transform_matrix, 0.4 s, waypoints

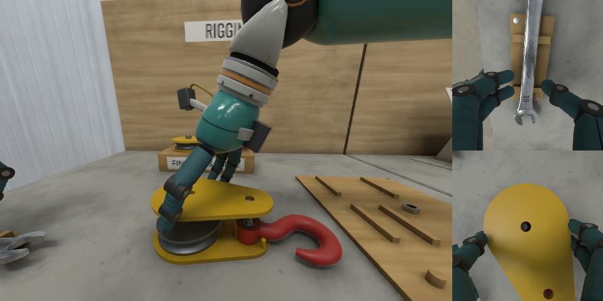R 398 60 58, 14 39 -91, 93 -36 -2, 99, tips 0 -60 146, 12 57 147, -12 56 147. L 335 356 45, 0 0 -100, 100 1 0, 34, tips 0 26 145, 12 -25 147, -12 -25 146. Base. Head 4 14. Camera 201 6 174, 97 7 -24, 7 -100 0
right matrix: 0.337 0.931 0.137 0.398 0.846 -0.364 0.390 0.060 0.413 -0.016 -0.911 0.058; gripper: 0.099; thumb: 0.000 -0.060 0.146; index: 0.012 0.057 0.147; middle: -0.012 0.056 0.147
left matrix: -0.009 1.000 -0.002 0.335 1.000 0.009 -0.002 0.356 -0.002 -0.002 -1.000 0.045; gripper: 0.034; thumb: 0.000 0.026 0.145; index: 0.012 -0.025 0.147; middle: -0.012 -0.025 0.146
base: 0.000 0.000 0.000
head: 0.068 0.245

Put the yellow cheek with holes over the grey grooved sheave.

right matrix: 0.337 0.932 0.137 0.394 0.847 -0.363 0.387 0.060 0.410 -0.014 -0.912 0.053; gripper: 0.085; thumb: 0.000 -0.029 0.145; index: 0.012 0.034 0.147; middle: -0.012 0.034 0.147
left matrix: -0.007 1.000 -0.002 0.334 1.000 0.007 -0.002 0.356 -0.002 -0.002 -1.000 0.045; index: 0.012 -0.025 0.146
head: 0.052 0.245
